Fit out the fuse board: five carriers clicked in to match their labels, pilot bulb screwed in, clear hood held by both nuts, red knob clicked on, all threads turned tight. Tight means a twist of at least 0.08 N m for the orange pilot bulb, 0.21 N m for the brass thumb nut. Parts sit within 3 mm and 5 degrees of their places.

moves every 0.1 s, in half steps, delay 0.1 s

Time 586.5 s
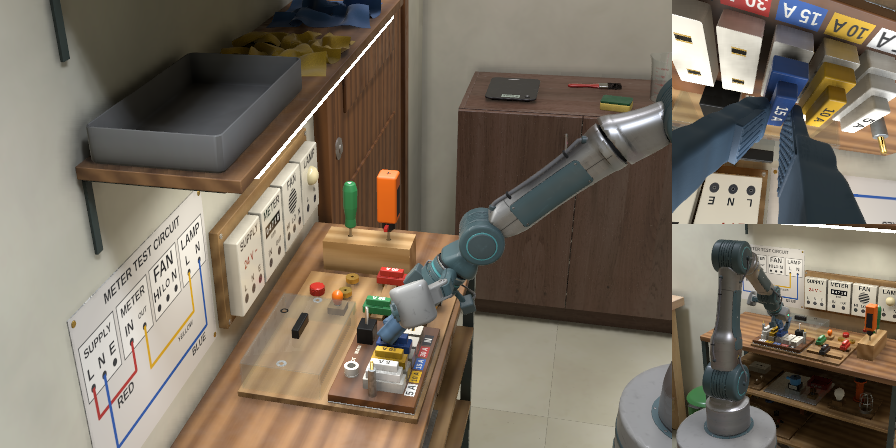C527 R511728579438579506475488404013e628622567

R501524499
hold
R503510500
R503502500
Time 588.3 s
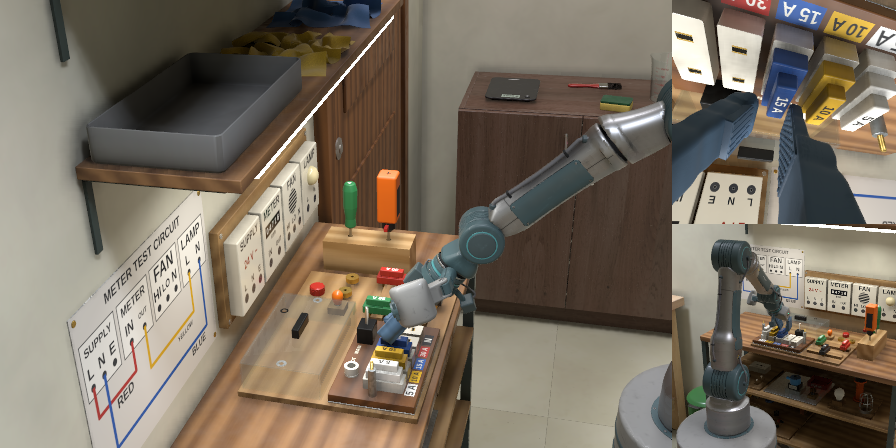C527 R511726579439579506475488404024e629622567

R506462535
R509472567503502500500
R511480593
R513492606503502500500
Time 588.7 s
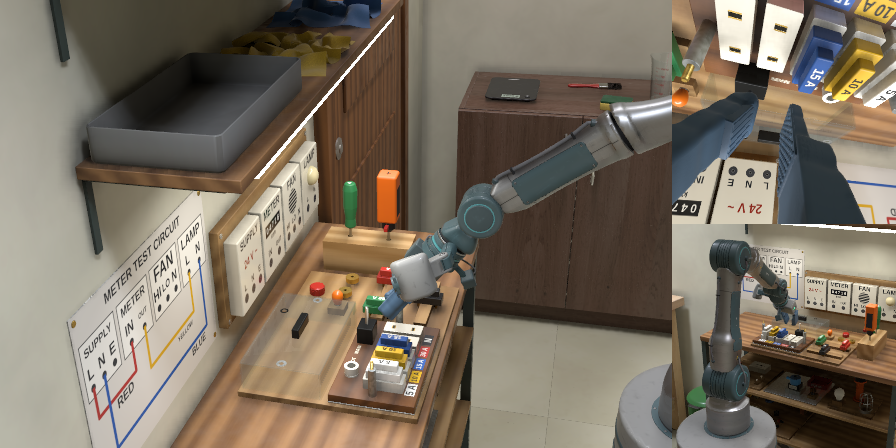C527 R512719588439579507475489404024e633621568

R513500608503502500500
R513510608506502500500
R513518606
R514524604506502500500
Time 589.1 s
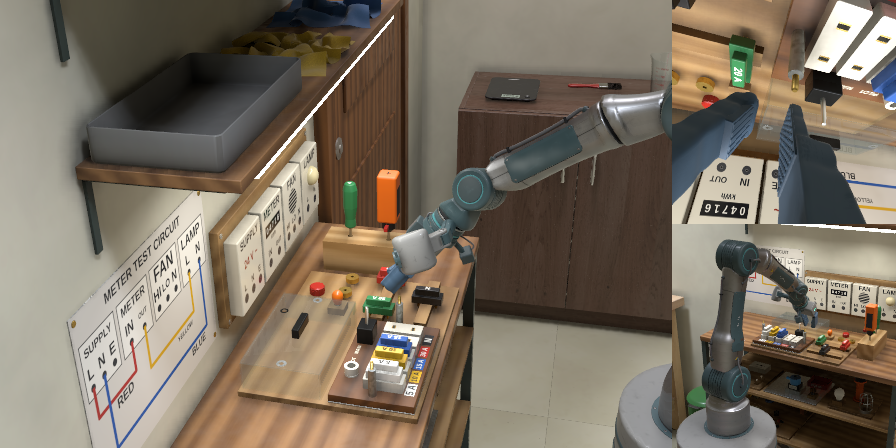C527 R514720610439579509474491404024e631622572

R513524606
R514524604506502500500
R512524603
R512522589506502500500
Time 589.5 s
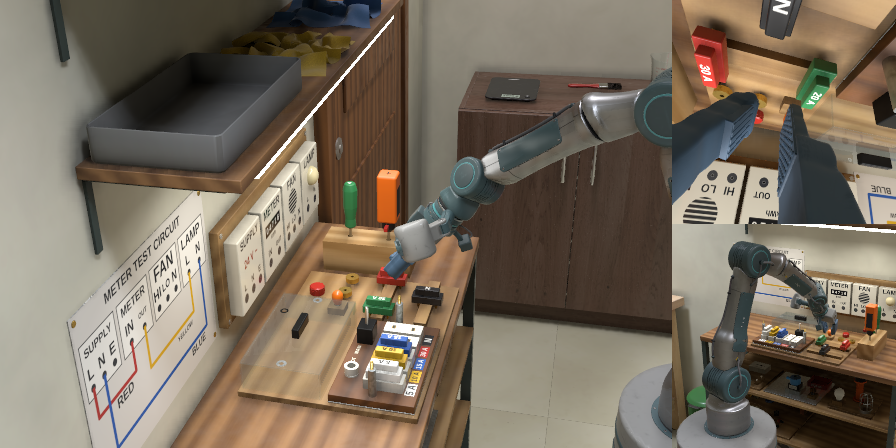C527 R517725632439579511473493404024e625624580

R510518573
R508510548
R506504529
R504502514
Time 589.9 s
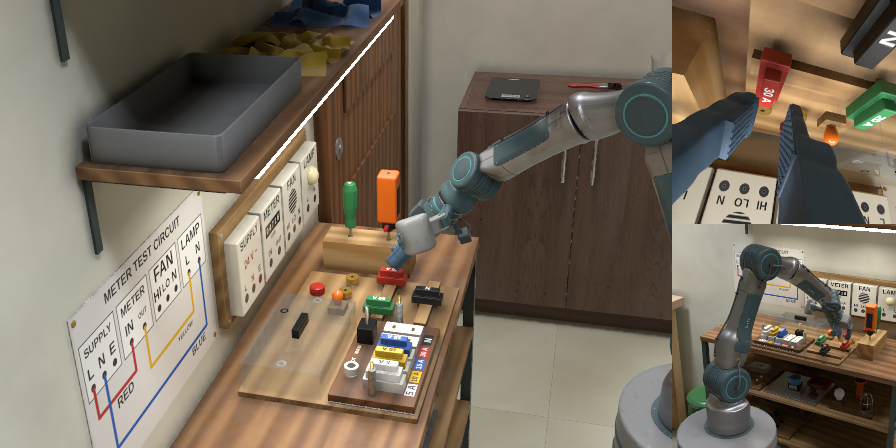C527 R518729645439578513473494404024e621627588

R502500507
hold
hold
hold
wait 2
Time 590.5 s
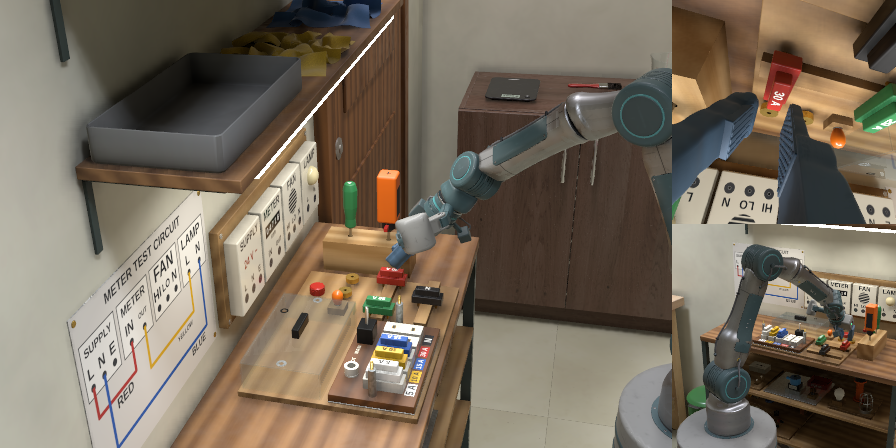C527 R518729647439578513472495404024e620628589

R503496497
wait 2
R503498497
hold
R500498497
R489508501
R478520504503502500500
R478528507
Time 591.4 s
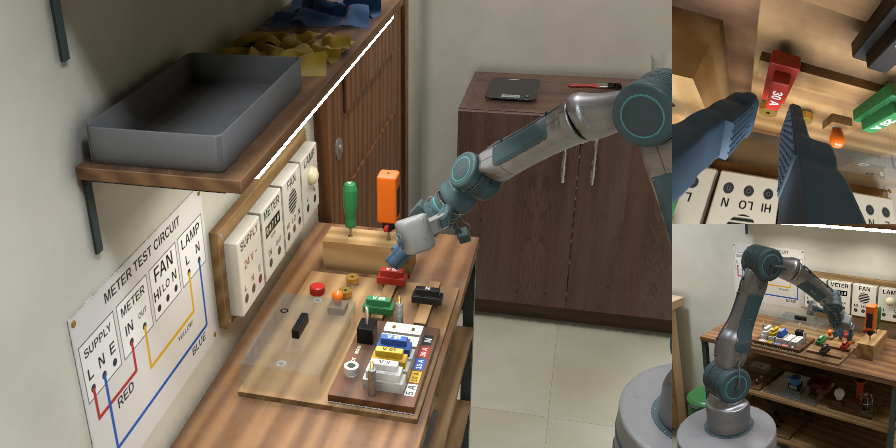C527 R517730647439578513472495404024e620628589

R488524505
R497516503499500501500
R500506503
hold
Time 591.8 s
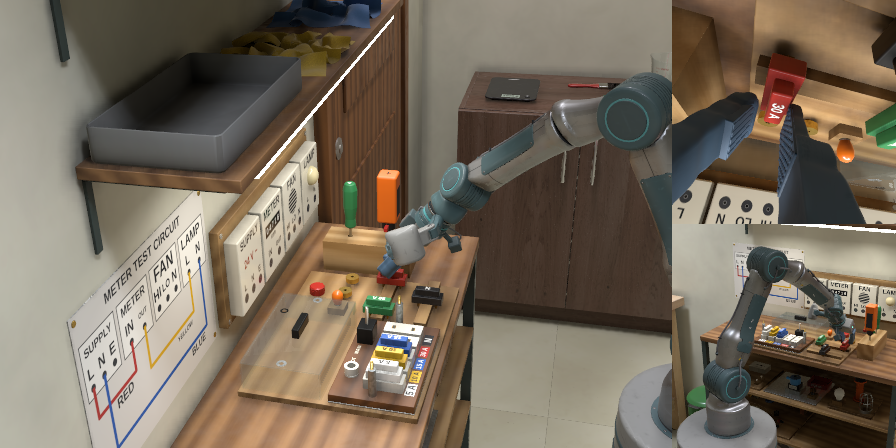C527 R514735648440578514472496404024e615630592

R503500500
hold
hold
R503500500500500500477
hold
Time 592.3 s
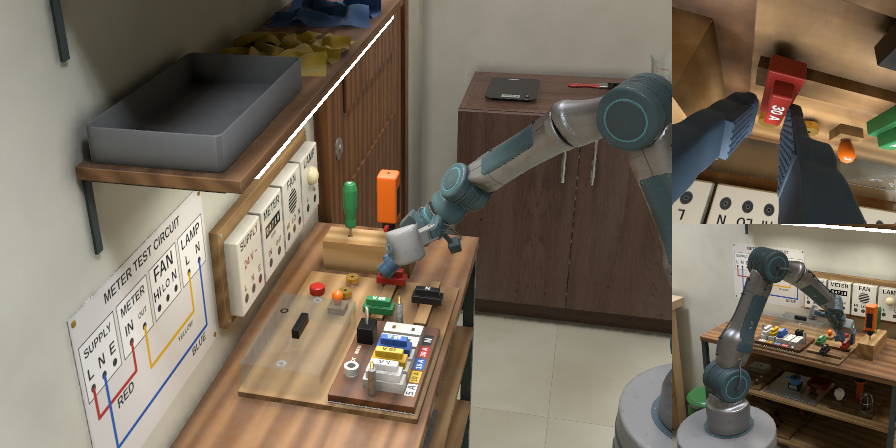C527 R514736649439578514472495404024e615630592

hold
hold
R503490497
R503472497
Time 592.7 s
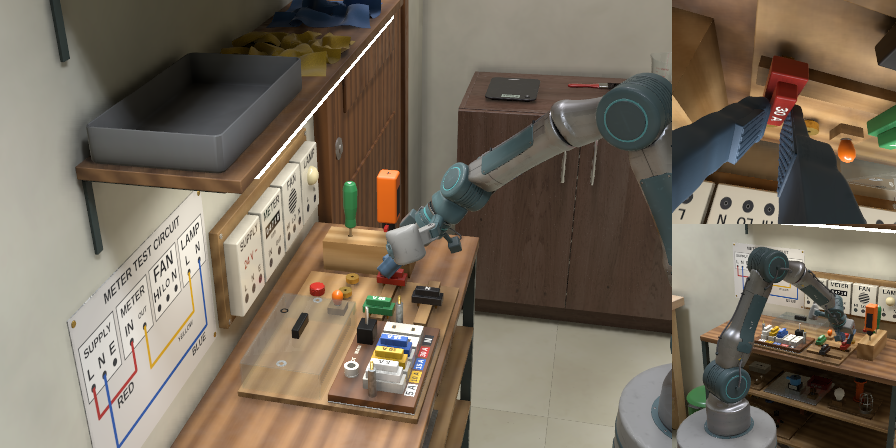C527 R514735649439578514472495404014e615630592

R502452489
R504446474
R503450449
R502456423
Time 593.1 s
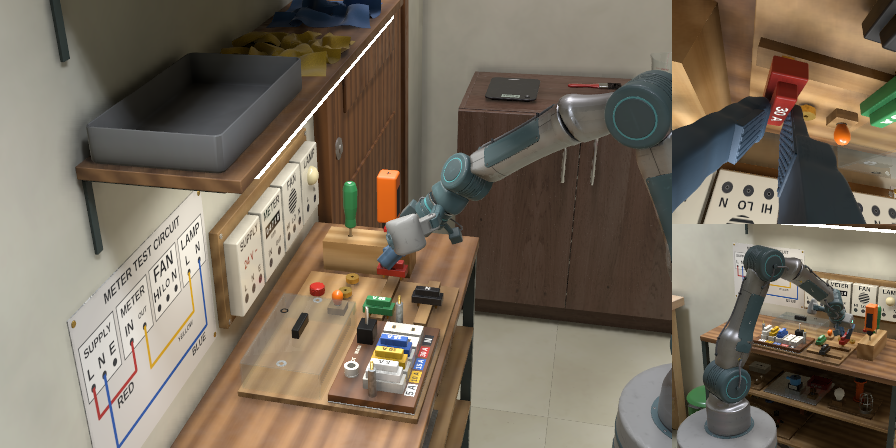C527 R514730648439578514472495404013e619628589

R502460405497498500500
R503462398
R503464398
R503464398497498500500
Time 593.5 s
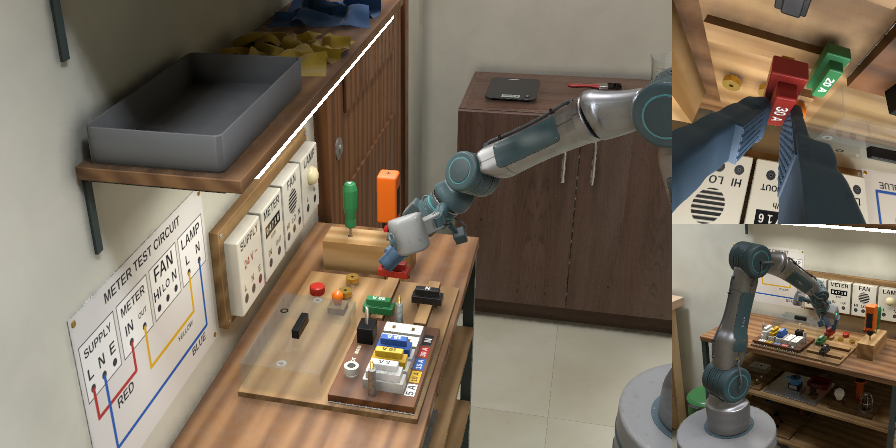C527 R514720629439578513472494404013e626624579

R503470398496498502500
R502476397
R500492398497496500500
R502510402497496500500
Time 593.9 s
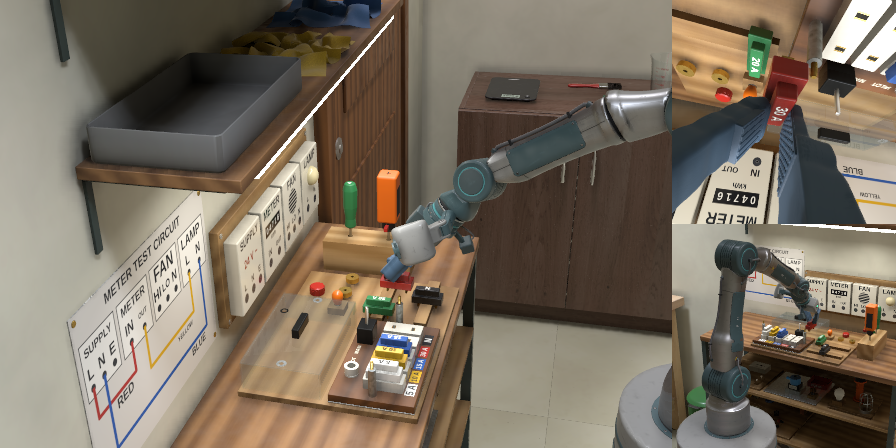C527 R514715609438578512473493404013e633622571

R501528415496498502500
R502538432
R503538452
R503528473
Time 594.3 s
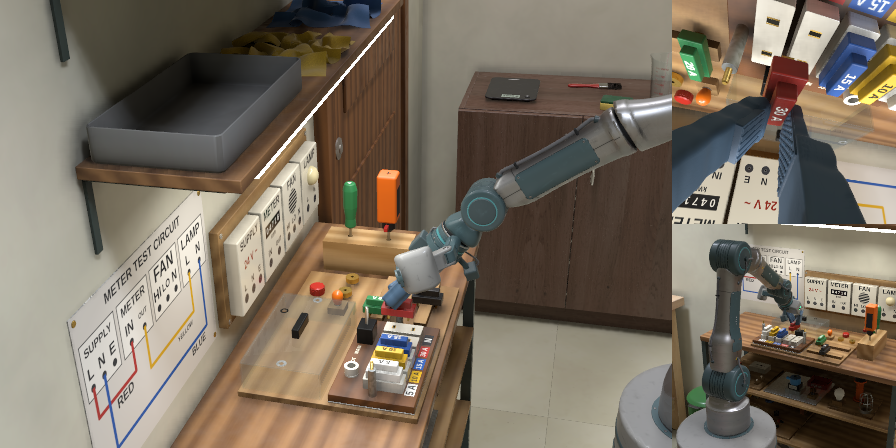C527 R514720591438578510474491404013e634621568

R504518487
R503508494
R503504497
hold
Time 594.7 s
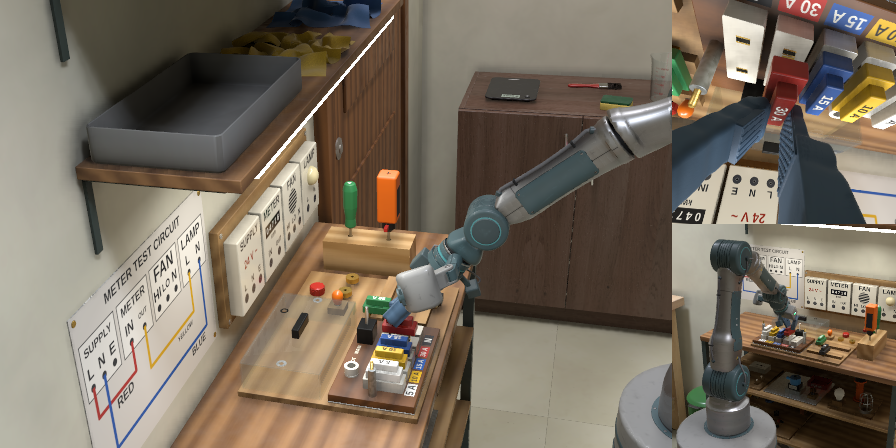C527 R514724587438578509474491404013e632622568

hold
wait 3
R501496501
hold
hold
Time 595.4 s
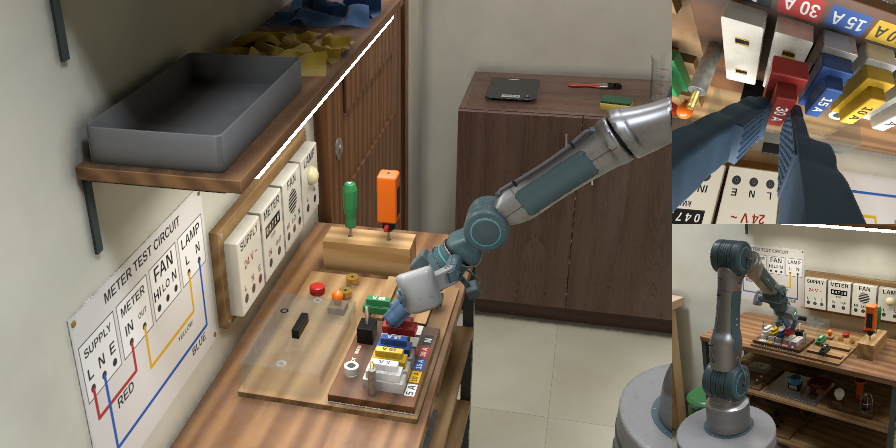C527 R514725587438578509474491404013e632622568

hold
R501502499496498502500
R500506500492496503500
R499506501493496505500
R501504501
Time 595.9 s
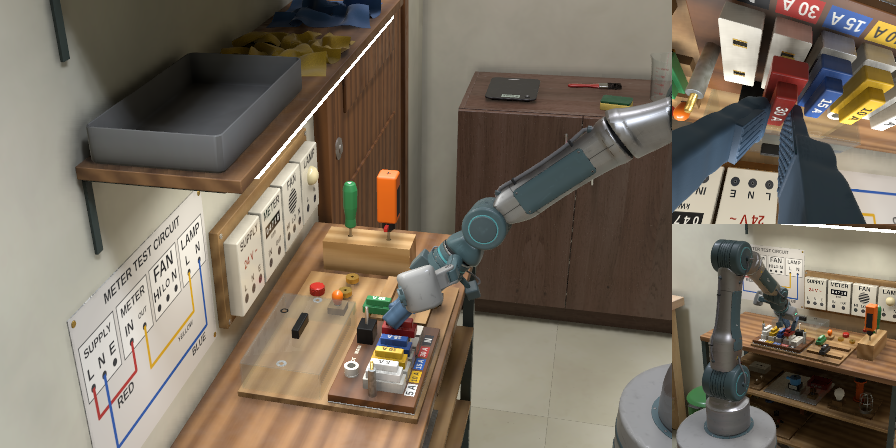C527 R514726587437577506475488404013e632622568

R503502500
R501502499
R500502500
hold
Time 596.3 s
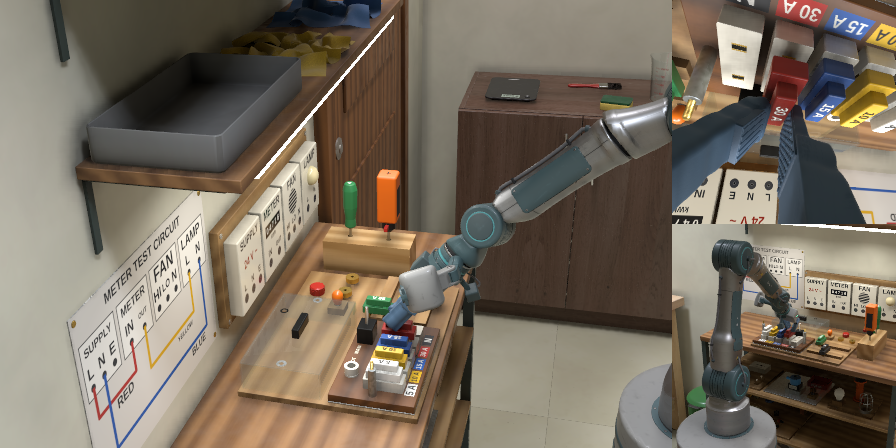C527 R514727588436577505476487404013e631622569

hold
R501508499
R501516499
R501522499
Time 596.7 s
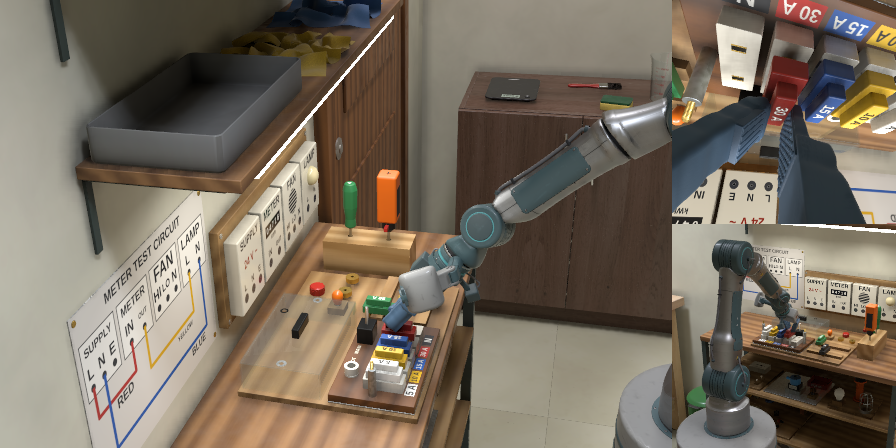C527 R514727588436577505476487404013e631622569

R500522500
R500524500
hold
R501510499
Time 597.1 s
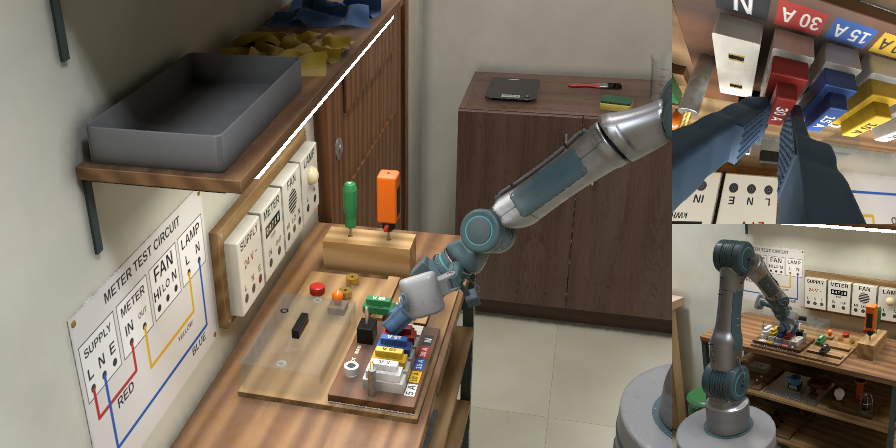C527 R514729588436576505476487404013e629622569

R501502499
R501496499
R501492499
hold
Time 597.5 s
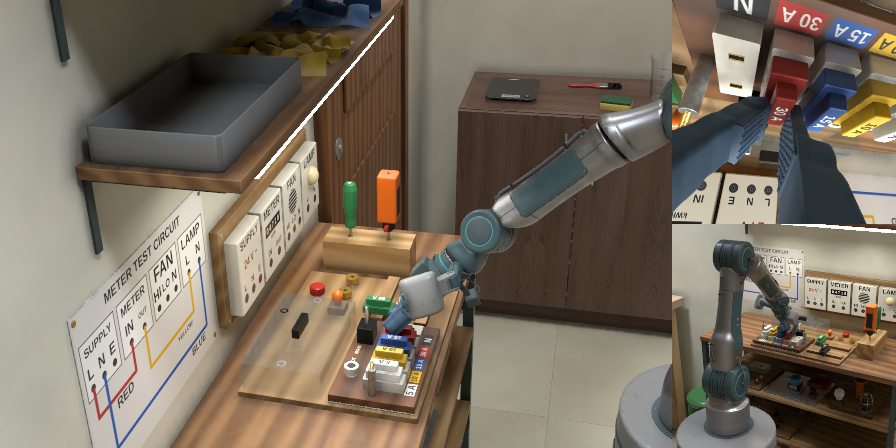C527 R514729588436577505476487404013e630622569

R501492499500500500500
hold
hold
R501492499500500500510
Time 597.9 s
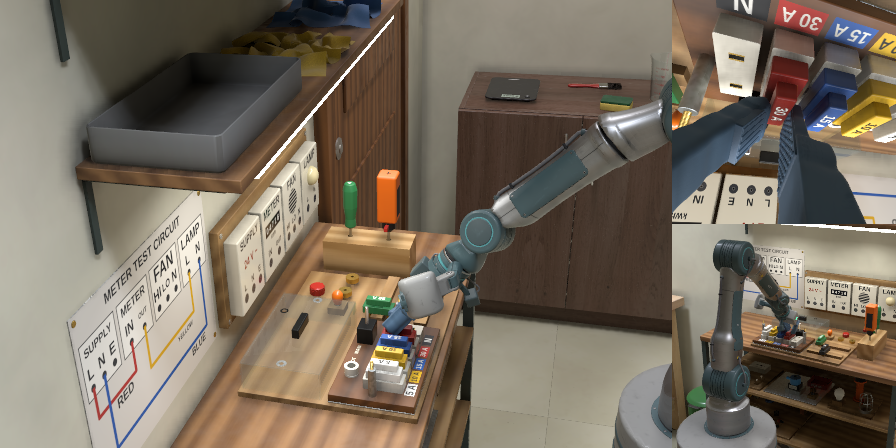C527 R514729588436577506476487404013e630622569

hold
hold
R504498501
R503496500
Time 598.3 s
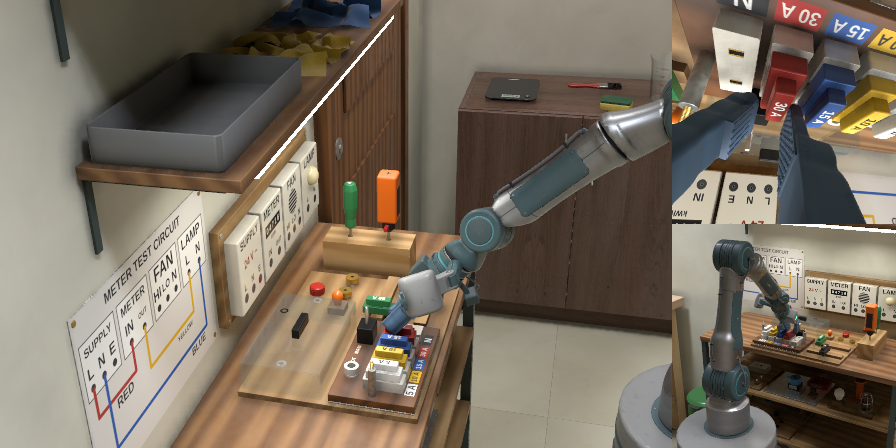C527 R514728588436577506476487404024e630622569

R501480499
R503462500
R509458511
R520468526
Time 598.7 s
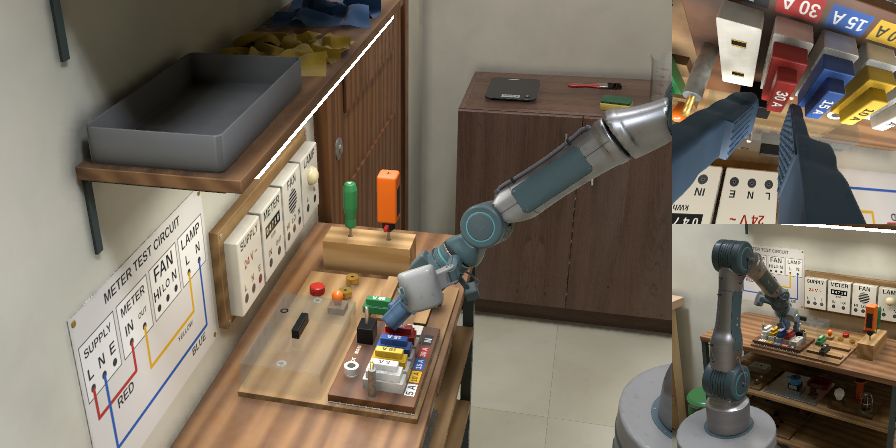C527 R514725588436577505476487404024e632622568

R534486552503502497500
R545502576506502497500
R551514589506502497500
R554520592506502497500
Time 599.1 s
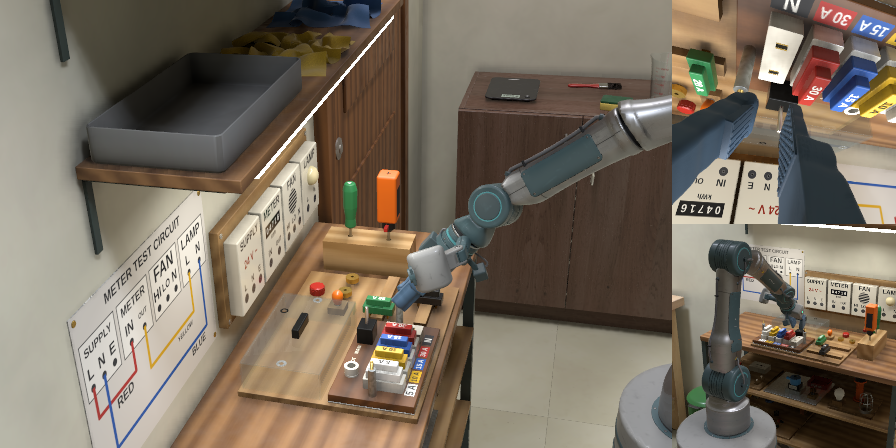C527 R519721597437578507475489404024e637621569

R554522592506504497500
R554524589507504495500
R548524578
R540520563504502496500
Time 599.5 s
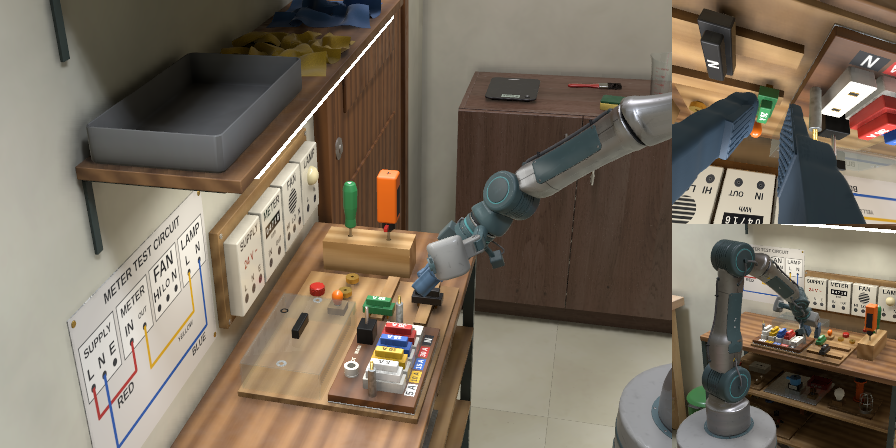C527 R529725614439578510474492404024e638621571

R529516545
R518508527504502498500
R512504514
R506500505
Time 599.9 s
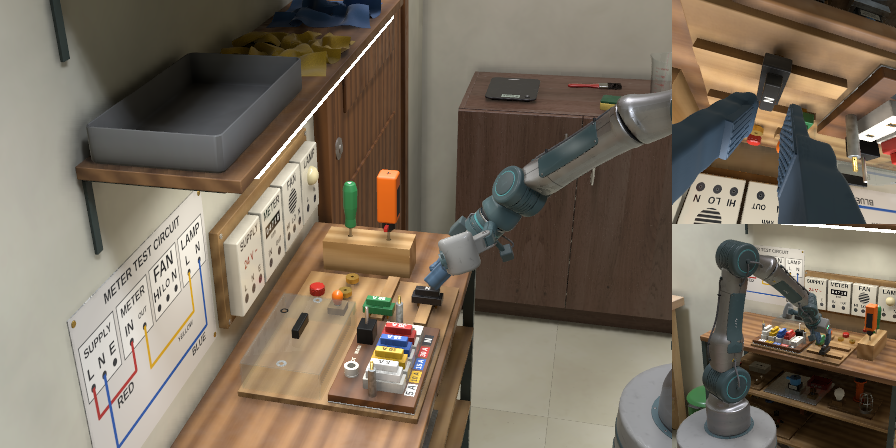C527 R536729626440579512473495404024e637621574

hold
R503498500
hold
hold
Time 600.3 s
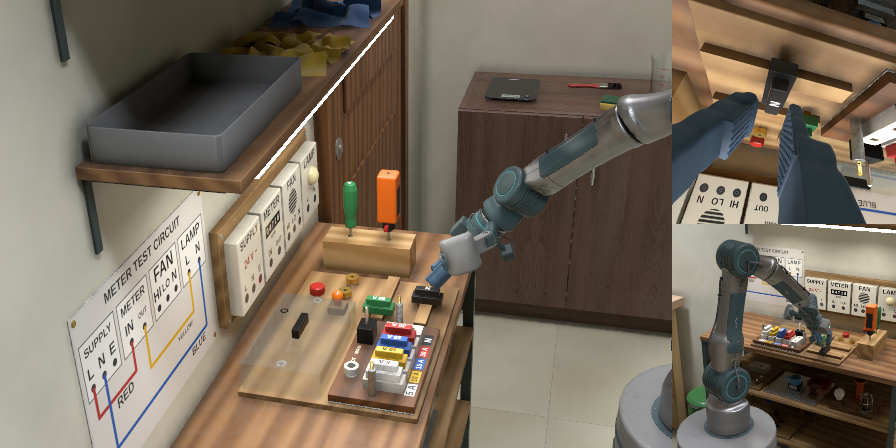C527 R537730627441579513473495404024e637621574

R492510500500502500500
R482522505
R481528507
R488522505
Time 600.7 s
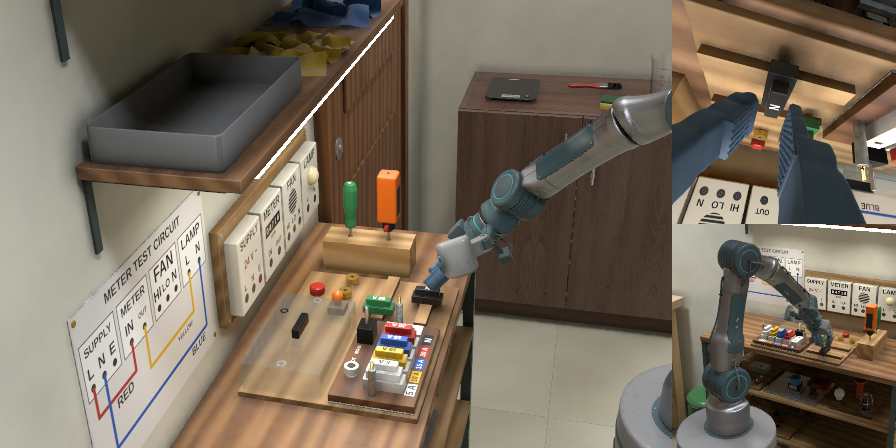C527 R535732628441580514472495404024e634622576

R496514502
R501508501
hold
hold
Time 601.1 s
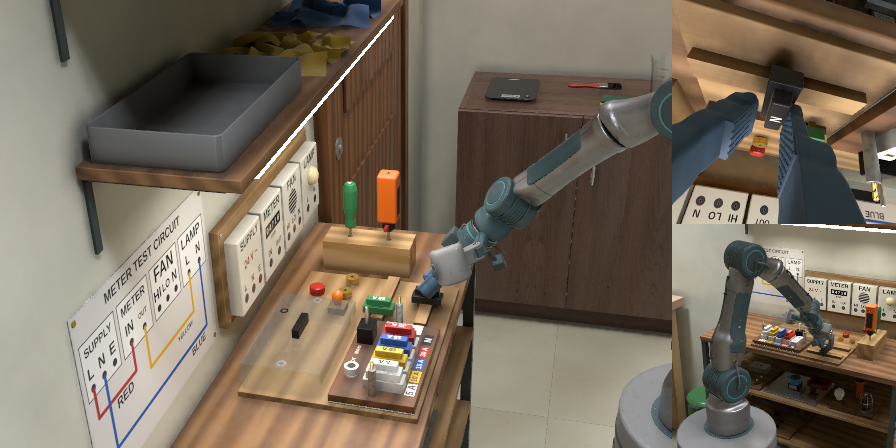C527 R533736629441580514472496404024e631623578

hold
R501502499500500500476
hold
hold
hold
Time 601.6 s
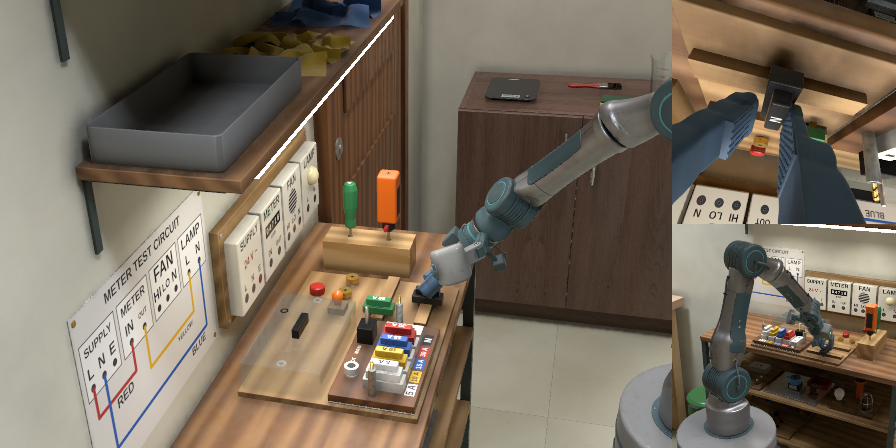C527 R533736629441579514472495404024e631623578

hold
hold
R501492499
R503476497
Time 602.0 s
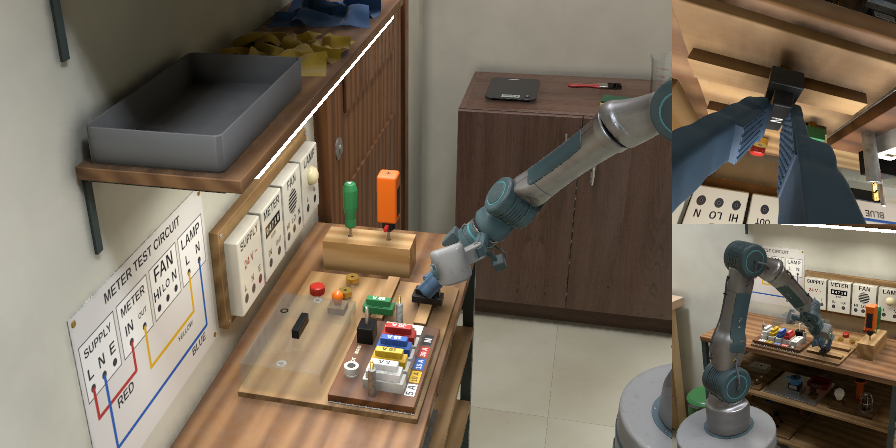C527 R533736629441579514472495404013e631623578

R501454490
R496440478500500500500
R485434457
R475436438497498500500
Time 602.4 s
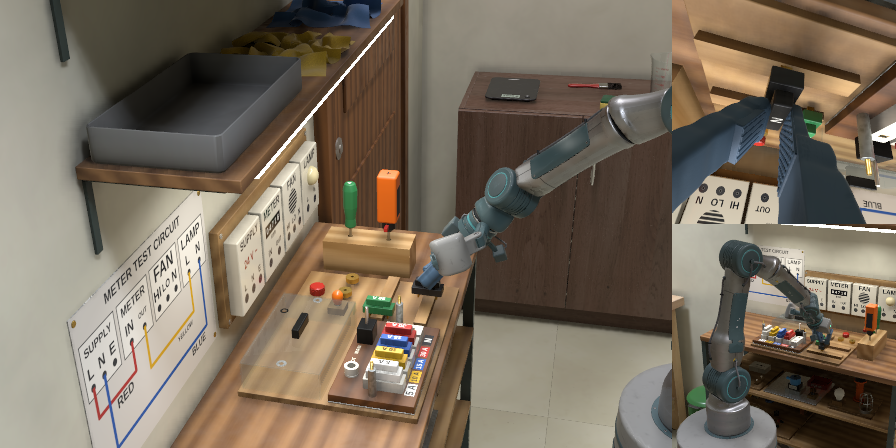C527 R533730628441579514472495404013e635622575

R469436424
R469438418496498502500
R470446419496498502500
R470462422494498503500
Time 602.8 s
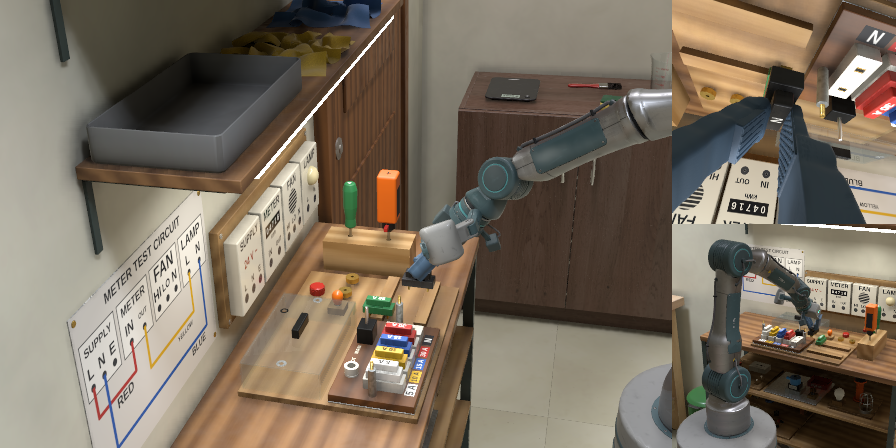C527 R527717615441579513472495404013e641620569

R472486435496498502500
R479514449496498502500
R487538464
R493554478499498501500
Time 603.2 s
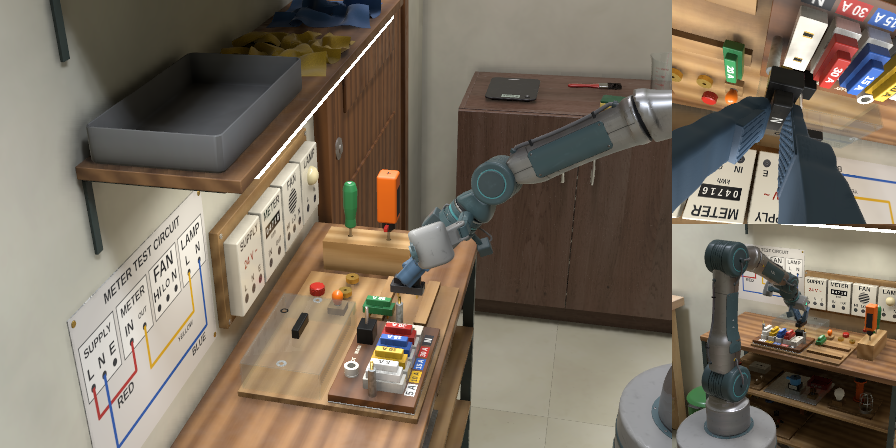C527 R520713599440579510474492404013e641620568

R498552487
R500540494
R503520497
R504510498
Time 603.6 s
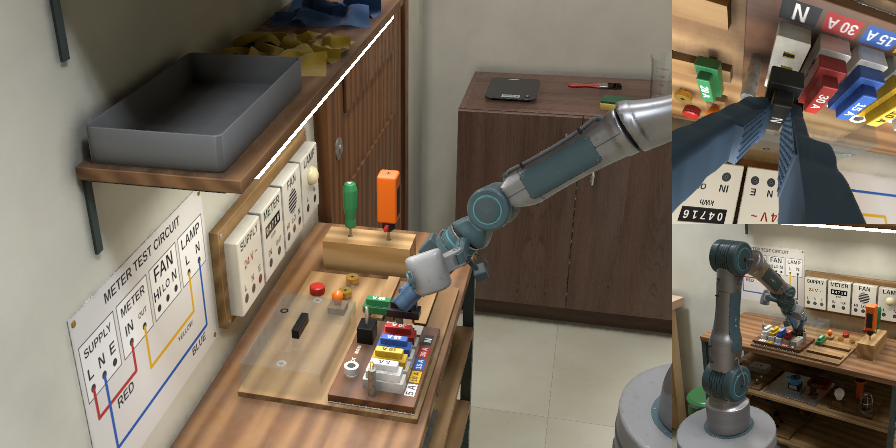C527 R519723596439579509474491404013e636621569

R503502500
hold
hold
hold
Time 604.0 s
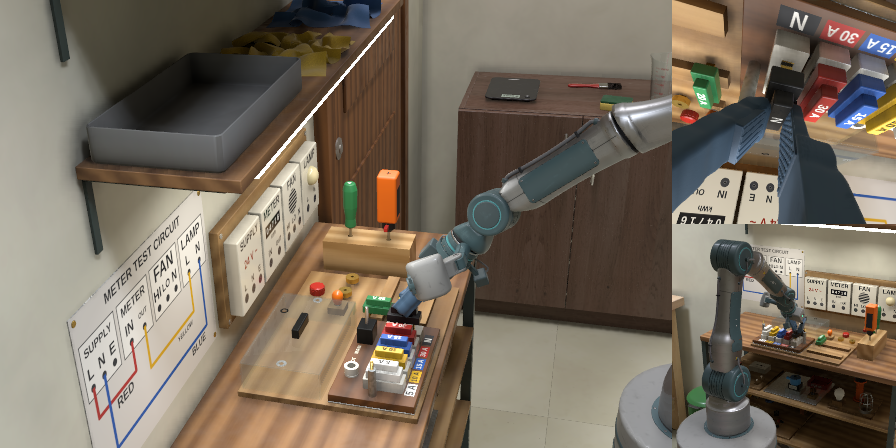C527 R519725596439579509474491404013e635621569

R501500499
R500504500501500501500
R500506500
R501504499
R501504499
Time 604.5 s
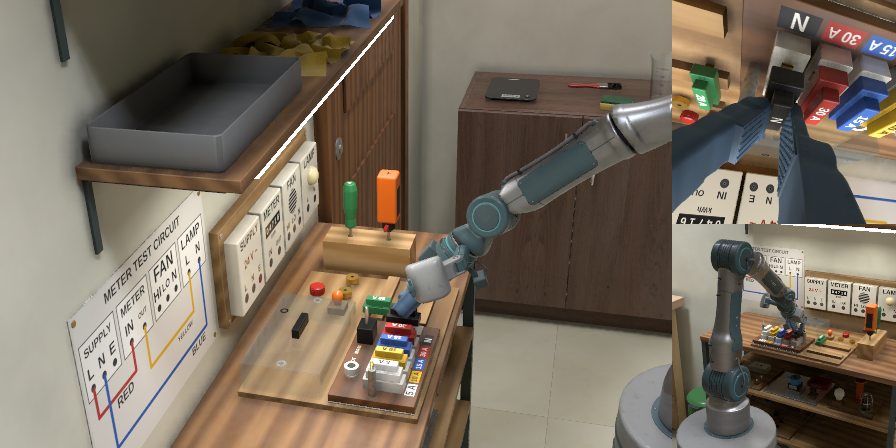C527 R519726596439579509474491404013e634621569

R501504499
hold
R503500500
hold
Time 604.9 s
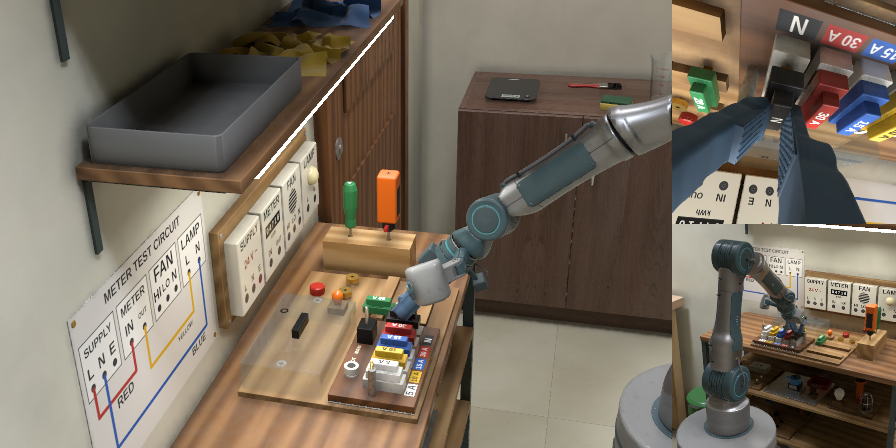C527 R519727596439579509474491404013e633621569

hold
R503506500
R503516500
R501520499
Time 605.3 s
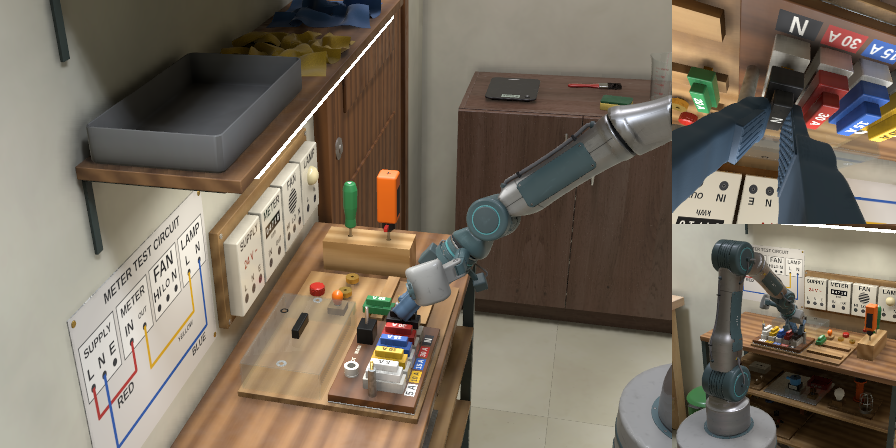C527 R519727596439579509474491404013e633621569

R501516499
R501518499
hold
R501510499
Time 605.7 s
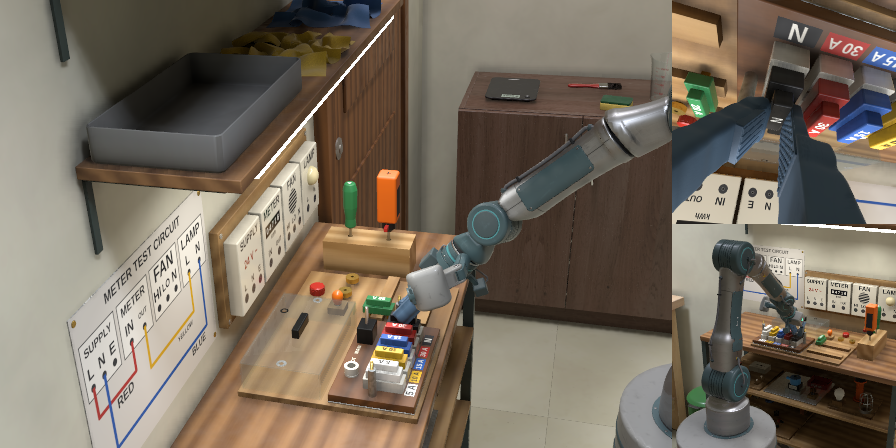C527 R519729596438578510474492404013e632622570

R501502499
R503496500
R503492500
hold
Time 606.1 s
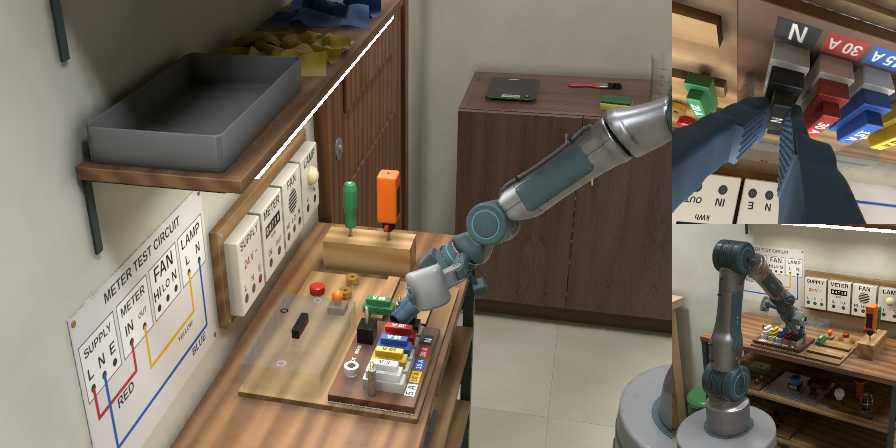C527 R519729596439579509474491404013e632622570

hold
R503492500500500500510
R503492500500500500505
hold
hold
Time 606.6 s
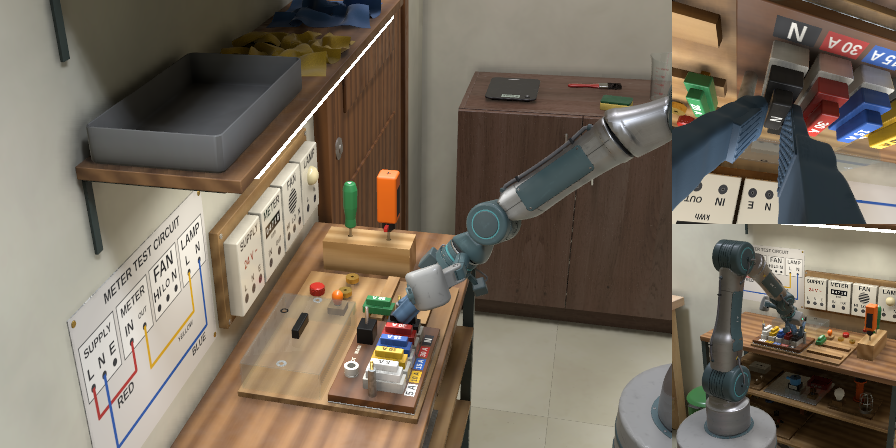C527 R519729596439578510474491404023e633622570

hold
hold
R501496501
R500478500
R499458501503496497500
